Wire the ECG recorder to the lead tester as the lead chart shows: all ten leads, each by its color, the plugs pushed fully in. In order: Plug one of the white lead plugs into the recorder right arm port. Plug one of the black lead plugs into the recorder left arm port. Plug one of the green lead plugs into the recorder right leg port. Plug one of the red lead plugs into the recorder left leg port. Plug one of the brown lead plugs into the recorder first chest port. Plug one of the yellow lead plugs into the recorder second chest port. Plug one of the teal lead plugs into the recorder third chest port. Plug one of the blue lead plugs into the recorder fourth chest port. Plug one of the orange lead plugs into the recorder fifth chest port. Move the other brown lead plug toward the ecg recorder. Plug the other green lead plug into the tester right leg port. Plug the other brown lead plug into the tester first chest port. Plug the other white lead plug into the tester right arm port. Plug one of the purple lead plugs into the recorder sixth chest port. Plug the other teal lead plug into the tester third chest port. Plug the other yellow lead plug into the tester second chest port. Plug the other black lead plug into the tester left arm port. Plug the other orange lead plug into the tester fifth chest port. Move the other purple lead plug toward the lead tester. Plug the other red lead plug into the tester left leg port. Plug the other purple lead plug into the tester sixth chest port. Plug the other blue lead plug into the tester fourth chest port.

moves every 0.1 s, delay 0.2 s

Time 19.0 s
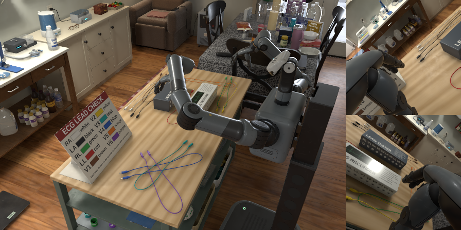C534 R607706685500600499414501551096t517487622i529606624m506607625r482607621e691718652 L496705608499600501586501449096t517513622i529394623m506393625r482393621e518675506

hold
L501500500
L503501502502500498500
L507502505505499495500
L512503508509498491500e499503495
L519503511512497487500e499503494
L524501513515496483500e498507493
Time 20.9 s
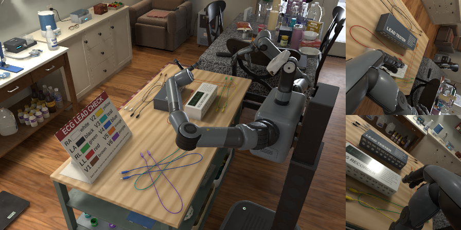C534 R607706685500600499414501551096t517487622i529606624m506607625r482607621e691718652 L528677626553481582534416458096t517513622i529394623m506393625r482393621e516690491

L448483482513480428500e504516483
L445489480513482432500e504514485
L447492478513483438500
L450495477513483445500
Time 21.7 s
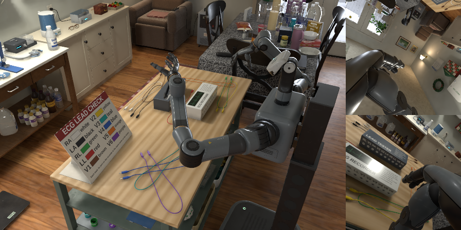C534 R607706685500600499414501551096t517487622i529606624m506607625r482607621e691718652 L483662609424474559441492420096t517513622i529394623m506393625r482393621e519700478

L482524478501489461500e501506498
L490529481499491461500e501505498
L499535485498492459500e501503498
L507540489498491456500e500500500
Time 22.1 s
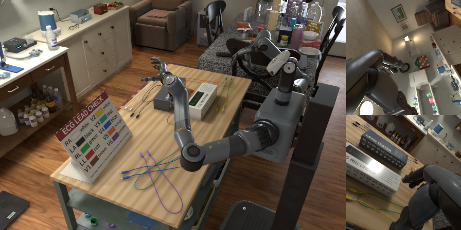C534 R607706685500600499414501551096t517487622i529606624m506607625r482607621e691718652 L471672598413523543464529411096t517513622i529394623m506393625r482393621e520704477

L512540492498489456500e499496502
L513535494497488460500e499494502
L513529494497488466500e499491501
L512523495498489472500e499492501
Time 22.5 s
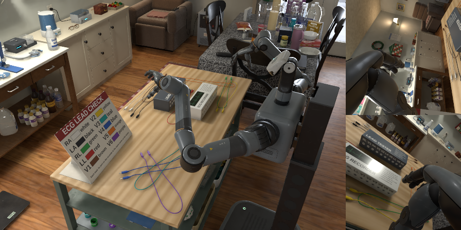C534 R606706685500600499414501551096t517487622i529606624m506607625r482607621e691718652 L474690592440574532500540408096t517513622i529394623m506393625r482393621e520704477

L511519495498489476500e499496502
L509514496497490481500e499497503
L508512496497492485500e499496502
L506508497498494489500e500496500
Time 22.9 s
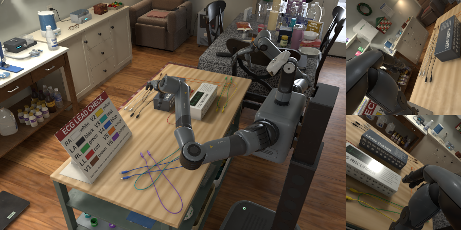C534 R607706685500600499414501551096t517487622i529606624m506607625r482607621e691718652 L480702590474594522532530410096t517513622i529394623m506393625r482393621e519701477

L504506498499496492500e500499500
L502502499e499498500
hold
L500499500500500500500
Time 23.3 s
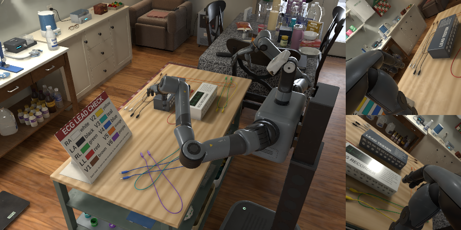C534 R607706685500600499414501551096t517487622i529606624m506607625r482607621e691718652 L483706589490598518545520413096t517513622i529394623m506393625r482393621e519700478

L500500500
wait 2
Rm500491501r500497501
Rm500466493r502477499
Rm500445472r505443481
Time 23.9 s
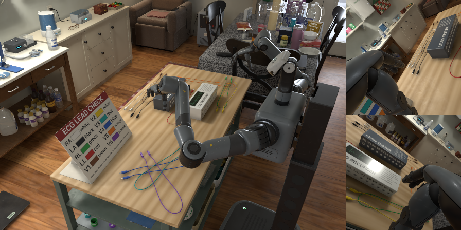C534 R606706685500600499414501551096t517487622i529606624m506607625r482607621e691718652 L484707588491598518545520413096t517513622i529394623m506393625r482393621e519700477

Ri500499500m500450457r504440456
Rm500473462r502462451
hold
Rm500498493
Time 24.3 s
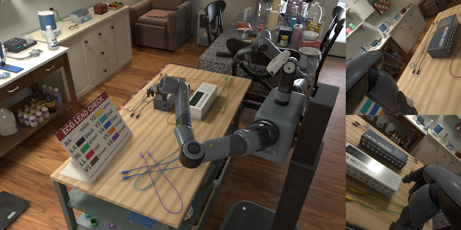C534 R607706685500600499414501551075t517487622i529605624m506552599r487551602e691718652 L484707588491598518545520413096t517513622i529394623m506393625r482393621e519700477

Rm500499495r500500494
hold
R499499500500500501500
R497499502501501502500
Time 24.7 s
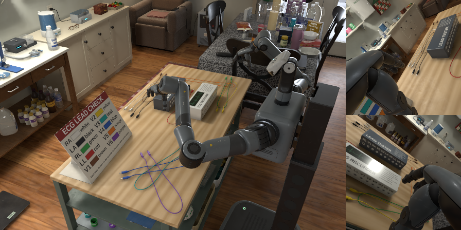C534 R607706685500600499414501551071t517487622i529605624m506544577r487540569e691718652 L484707588491598518545520413096t517513622i529394623m506393625r482393621e519700477

R495498505502502504500
R492497507502502506500
R489496509503502508500e502502498
R487495511504503510500e503502497
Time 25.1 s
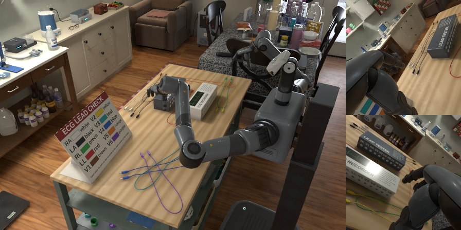C534 R605705686497600501415497552071t517487622i529605624m506543575r487540567e691718652 L484707588491598518545520413096t517513622i529394623m506393625r482393621e519700477

R486493513505504512500e502505497
R485491515506504514500e501507497
R484488516507503516500e502507496
R484486517508503517500e504506495
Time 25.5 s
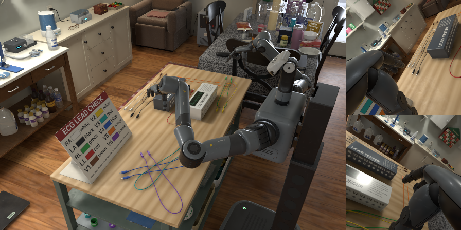C534 R599703691483598506419482555071t517487622i529605624m506543575r487540567e692719651 L484707588491598518545520413096t517513622i529394623m506393625r482393621e519700477

R485484517510503518500e502509495
R486480517512502518500e502510495
R487477516516502518500e502508495
R490474515520501517500e504508494
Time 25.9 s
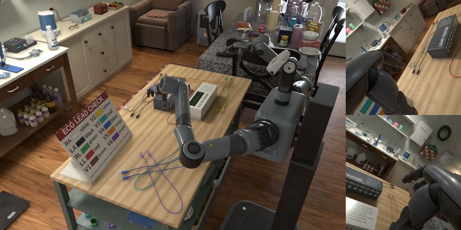C534 R592698698463591516427460556071t517487622i529605624m506543575r487540567e692722650 L484707588491598518545520413096t517513622i529394623m506393625r482393621e519700477

R493473513526500513500e504507494
R497472511534500508500e503506494
R499474507541501501500e504504494
R501477503546502493500e505500495
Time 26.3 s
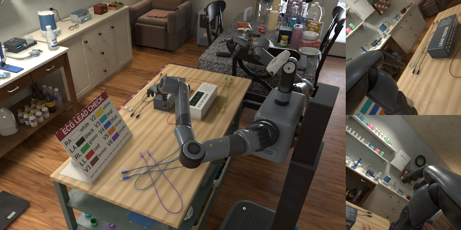C534 R586685706441569542443427538071t517487622i529605624m506543575r487540567e694725648 L483707588491598518545520413096t517513622i529394623m506393625r482393621e519700477

R500481498549504485500e506498496
R498485495552507480500e506496497
R496488491554508477500
R492493486554507475500
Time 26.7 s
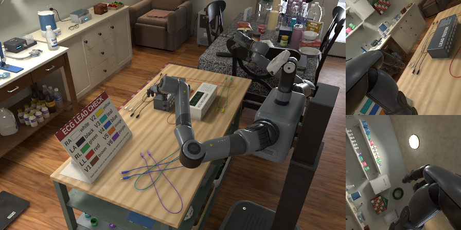C534 R586673709446532578437424488071t517487622i529605624m506543575r487540567e696725646 L484707588491598518545520413096t517513622i529394623m506393625r482393621e519700477

R488497481554507473500
R484502476556506471500
R480508472557504471500
R476515468558502470500
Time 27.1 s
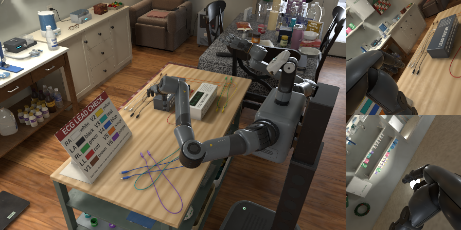C534 R583668704458477588414479453071t517487622i529605624m506543575r487540567e698722645 L484707588491598518545520413096t517513622i529394623m506393625r482393621e519700477

R472521465561499469500
R469528464563495468500e497489507
R469536466564492467500e493489510
R472541471563489467500e488488513
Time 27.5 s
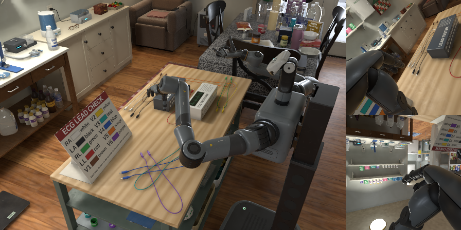C534 R572672688440435546421555473071t517487622i529605624m506543575r487540567e699718645 L484707588491598518545520413096t517513622i529394623m506393625r482393621e519700477

R478543479560486468500
R485544488556485469500e488485513
R492542497552484470500e486485513
R499538506547484470500e485484513
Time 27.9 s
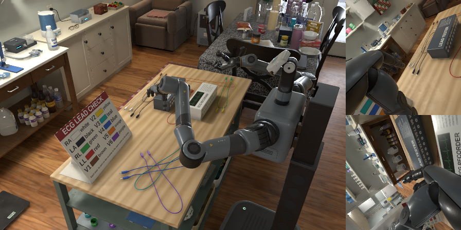C534 R559691673411461478455582536071t517487622i529605624m506543575r487540567e695713650 L484707588491598518545520413096t517513622i529394623m506393625r482393621e519700477

R505533514542485471500e487482511
R510528519538486472500e488482509
R514523522533487474500e489484508
R517518524528489475500e490487507
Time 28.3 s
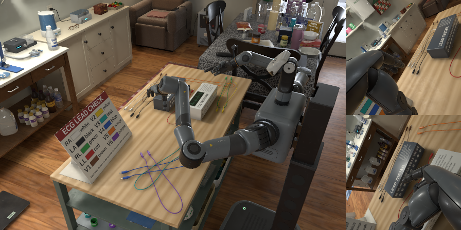C534 R559710674417528451472554580071t517487622i529605624m506543575r487540567e689707655 L483707588491598518545520413096t517513622i529394623m506393625r482393621e519700477

R519512525524491477500e491486505
R519507524520492479500e492485504
R518505521517494481500e494489503
R516501518514495484500e494492503
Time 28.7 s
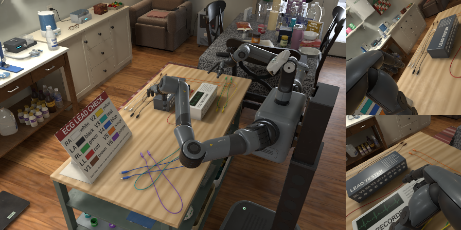C534 R567720685444574462471525592071t517487622i529605624m506543575r487540567e685701658 L483707588491598518545520413096t517513622i529394623m506393625r482393621e519699477

R514500515510496487500e496494502
R511500511507498490500e497492501
R508500507505499493500e497495501
R504499504e500499500
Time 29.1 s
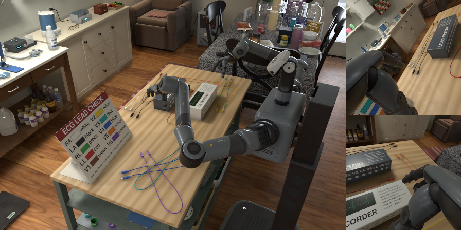C534 R575722694468592477467512594071t517487622i529605624m506543575r487540567e683697659 L484707588491598518545520413096t517513622i529394623m506393625r482393621e519699477

R502499501501500499500
hold
hold
hold
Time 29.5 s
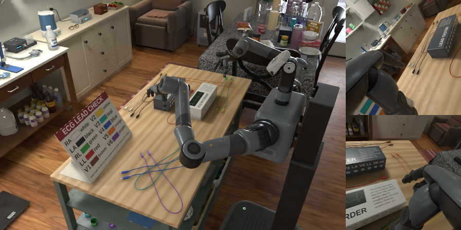C534 R577722696474595481467510594071t517487622i529605624m506543575r487540567e682696659 L484707588491598518545520413096t517513622i529394623m506393625r482393621e519700477

R499498500 L500498500
R500492500e499492500 L500492500e499492501
R500485500e500486500 L500485500e500486500
R500480500e500481500 L501480499e500482500
R500477500e500479500 L501477499e499480501
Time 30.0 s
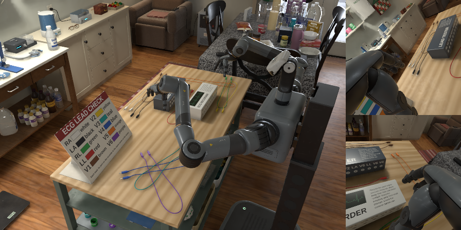C534 R577720696474595481467510594071t517487622i529605624m506543575r487540567e682695659 L483705589491598518545520413096t517513622i529394623m506393625r482393621e519698478

R500477500e500479500 L500477500e499479501
R500479500e500480500 L500479500e500479501
R500482500e500482500 L500482500e500481500
R500483499e500483500 L500483500e500482500
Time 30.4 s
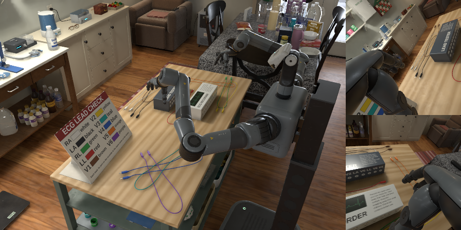C534 R577711696474595481467510594071t517487622i529605624m506543575r487540567e682686659 L484695588491598518545520413096t517513622i529394623m506393625r482393621e519690478

R500483499e500483500 L500483500e500483500
R500483500e500483500 L500483500e500483500
R500483500e500483500 L500483500e500483500
R500482500e500482500 L500482500e500483500
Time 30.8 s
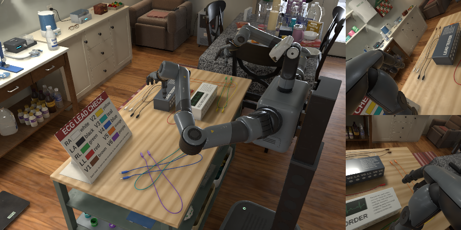C534 R577703696474595481467510594071t517487622i529605624m506543575r487540567e682678659 L484688588491598518545520413096t517513622i529394623m506393625r482393621e519682478

R500482500e500482500 L500482500e500482500
R501482500e500482500 L500482500e500482500
R501481500e500482500 L500481499e500481500
R500482500e500481500 L500482499e500481500
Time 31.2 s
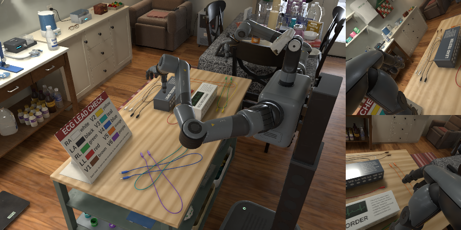C534 R577695696474595481467510594071t517487622i529605624m506543575r487540567e682670659 L484680589491598518545520413096t517513622i529394623m506393625r482393621e519674478

R500484500e500481500 L500483500e500482499
R500487500e501483500 L500487500e500483499
R500493500 L500494500e500490499
hold
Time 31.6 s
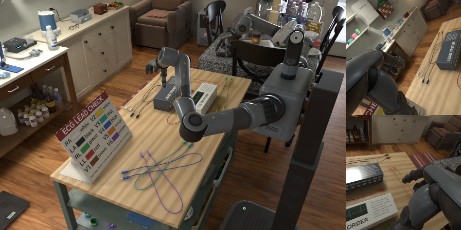C534 R577688696474595481467510594071t517487622i529605624m506543575r487540567e682662659 L483673588491598518545520413096t517513622i529394623m506393625r482393621e519666478

L500500500
hold
hold
hold
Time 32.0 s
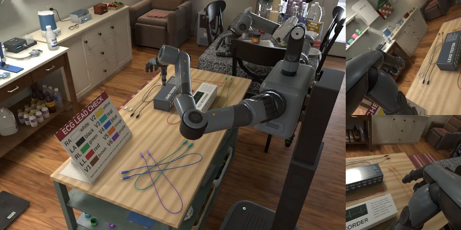C534 R577686696474595481467510594071t517487622i529605624m506543575r487540567e682660659 L484671588491598518545520413096t517513622i529394623m506393625r482393621e519663477

B500500502
B500500507
B500500514
B500500521
R499500498 L499500498 B500500527
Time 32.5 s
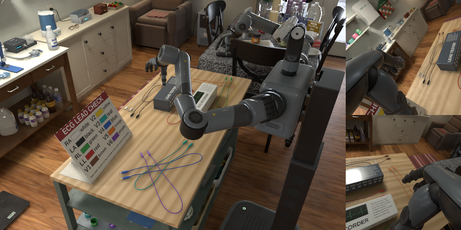C534 R577686696474595481467510594071t517487622i529605624m506543575r487540567e681660660 L483670588491598518545520413096t517513622i529394623m506393625r482393621e520663477

B500500533
R499499499 B500500539
R499499500500499500500 B500500544
L500500499 B500500549
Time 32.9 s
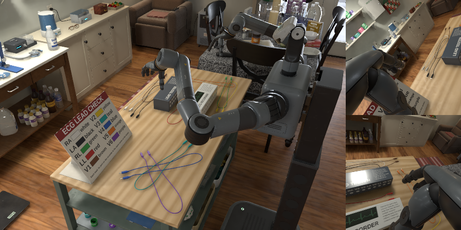C534 R564686691475595479460510591071t517487622i529605624m506543575r487540567e672660663 L480670576489598517552520417096t517513622i529394623m506393625r482393621e525663468

R500500499 B500500554
B500500559
B500500563
B500500567
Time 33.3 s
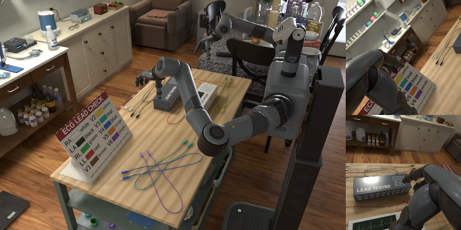C534 R542686679479595475446510584071t517487622i529605624m506543575r487540567e653660667 L476670552487598515564520426096t517513622i529394623m506393625r482393621e537663452

B500500572
R499499499 B500500576
B500500578
L501500498 B500500580
